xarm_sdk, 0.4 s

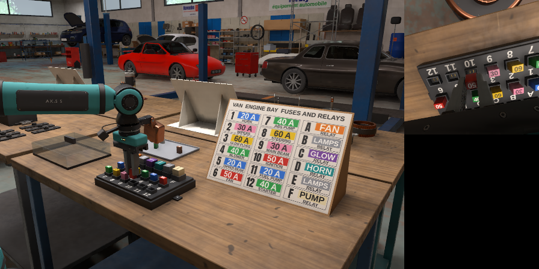R 416 -168 86, 1 0 -100, -3 100 0, 19. Base. Camera -164 -961 483, 72 63 -28, 65 -76 -1
arm.set_servo_cartesian([415.7, -167.5, 85.8, 179.9, 0.4, -178.1])
arm.set_gripper_position(146)
base.move(0.0, 0.0, 0.0)

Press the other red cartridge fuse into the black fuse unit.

arm.set_servo_cartesian([415.0, -166.4, 74.2, 180.1, -0.3, -178.1])
arm.set_gripper_position(0)
base.move(0.0, 0.1, 0.0)
